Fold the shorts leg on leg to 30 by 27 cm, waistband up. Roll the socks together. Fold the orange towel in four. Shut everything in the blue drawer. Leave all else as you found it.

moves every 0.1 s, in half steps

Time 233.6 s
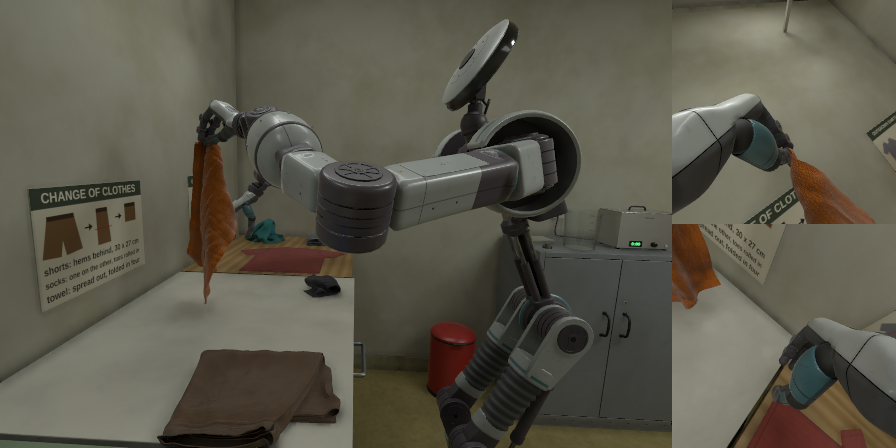C509 R412571610509600501402509485040t521528653i530588655m506588654e538526655 L410484522429553547544585471000t523453654i531436656m509441653e509514392

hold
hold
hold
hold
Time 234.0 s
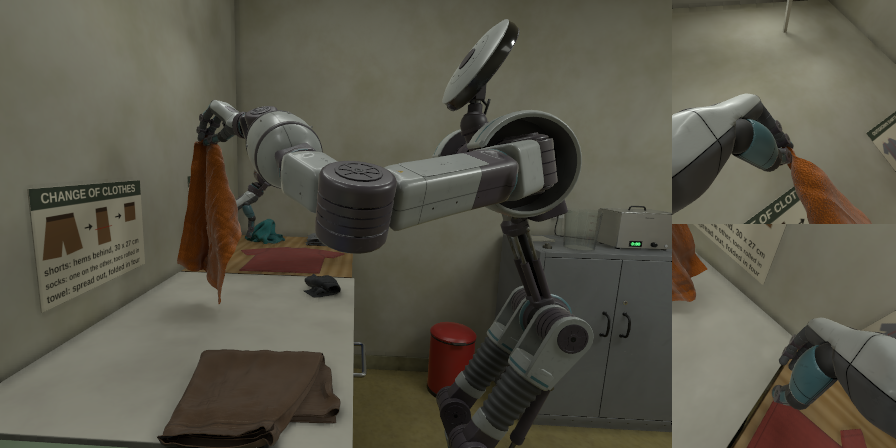C509 R412571610509600501402509485040t521528653i530588655m506588654e538526655 L410484522429553547544585471000t523453654i531436656m509441653e509514392

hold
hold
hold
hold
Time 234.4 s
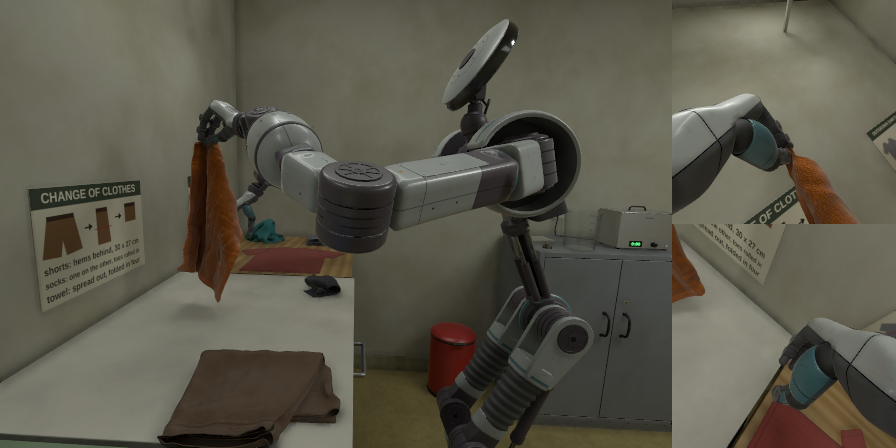C509 R412571610509600501402509485040t521528653i530588655m506588654e538526655 L410484522429553547544585471000t523453654i531436656m509441653e509514392

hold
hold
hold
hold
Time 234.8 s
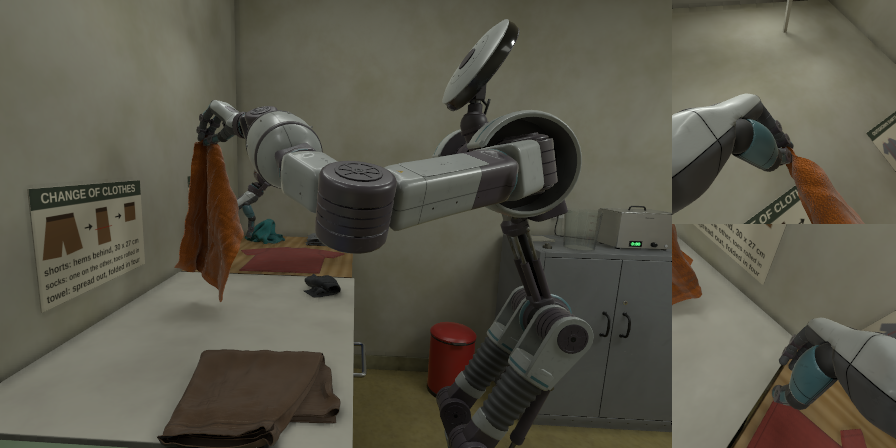C509 R412571610509600501402509485040t521528653i530588655m506588654e538526655 L410484522429553547544585471000t523453654i531436656m509441653e509514392

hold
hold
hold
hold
